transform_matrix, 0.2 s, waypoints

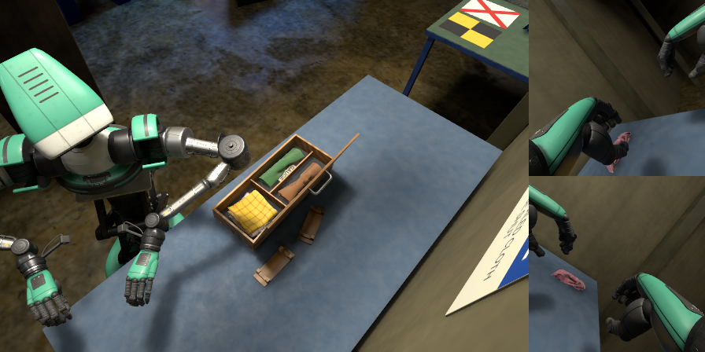R 523 -97 1026, 58 23 -78, 72 30 62, 35, tips 15 22 124, 21 72 126, 4 72 125, -13 72 121, -28 75 110. L 524 101 1023, 58 -23 -78, -73 30 -62, 35, tips 15 -22 124, 21 -72 125, 4 -72 125, -12 -72 122, -27 -75 109. Base. Camera 884 380 2069, -55 15 -82, 24 97 2
right matrix: -0.376 0.724 0.578 0.523 0.927 0.299 0.228 -0.097 -0.007 0.622 -0.783 1.026; gripper: 0.035; thumb: 0.015 0.022 0.124; index: 0.021 0.072 0.126; middle: 0.004 0.072 0.125; ring: -0.013 0.072 0.121; little: -0.028 0.075 0.110
left matrix: -0.376 -0.727 0.575 0.524 -0.927 0.296 -0.231 0.101 -0.002 -0.620 -0.785 1.023; gripper: 0.035; thumb: 0.015 -0.022 0.124; index: 0.021 -0.072 0.125; middle: 0.004 -0.072 0.125; ring: -0.012 -0.072 0.122; little: -0.027 -0.075 0.109
base: 0.000 0.000 0.000

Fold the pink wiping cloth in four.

right matrix: -0.376 0.724 0.578 0.523 0.927 0.299 0.228 -0.097 -0.008 0.622 -0.783 1.026; thumb: 0.015 0.021 0.124
left matrix: -0.376 -0.727 0.575 0.528 -0.927 0.296 -0.232 0.104 -0.002 -0.620 -0.785 1.021; thumb: 0.015 -0.021 0.124
